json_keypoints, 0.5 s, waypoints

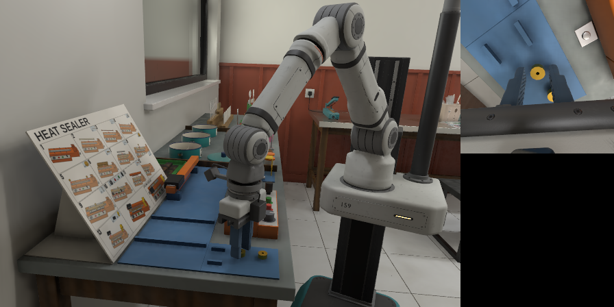R 593 -197 825, 0 0 -100, -99 11 0, 30. Base. Camera 1154 49 1201, -86 -43 -27, -45 89 3
{"arm": {"points": [592.2, -197.1, 944.7, 617.7, -200.3, 824.8, 567.5, -194.7, 824.6]}, "base": [0.0, 0.0, 0.000]}

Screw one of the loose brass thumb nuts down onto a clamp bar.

{"arm": {"points": [592.1, -197.1, 943.5, 603.6, -198.7, 823.5, 581.5, -196.2, 823.4]}, "base": [0.3, 0.0, 0.000]}
